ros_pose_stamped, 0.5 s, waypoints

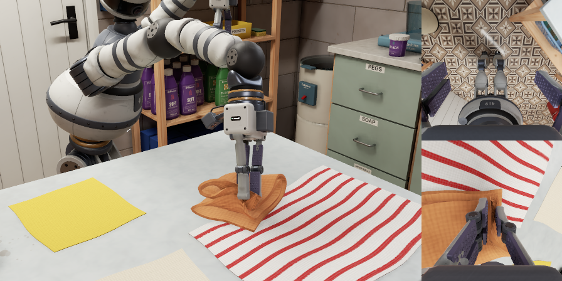R 481 -639 54, 7 -45 -89, -34 -85 40, 10. L 344 -8 196, 0 0 -100, 0 -100 0, 120. Camera 543 -1384 451, -15 91 -38, 99 16 -1
right_pose: {position: {x: 0.4808, y: -0.6388, z: 0.0538}, orientation: {x: 0.959, y: -0.160, z: 0.071, w: 0.222}}
right_gripper: {position: 0.0098}
left_pose: {position: {x: 0.3438, y: -0.0079, z: 0.1961}, orientation: {x: 1.000, y: 0.001, z: 0.001, w: 0.000}}
left_gripper: {position: 0.1200}

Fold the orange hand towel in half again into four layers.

right_pose: {position: {x: 0.4861, y: -0.6317, z: 0.0756}, orientation: {x: 0.962, y: -0.159, z: 0.103, w: 0.195}}
right_gripper: {position: 0.0517}
left_pose: {position: {x: 0.3439, y: -0.0079, z: 0.1959}, orientation: {x: 1.000, y: 0.001, z: 0.000, w: 0.000}}
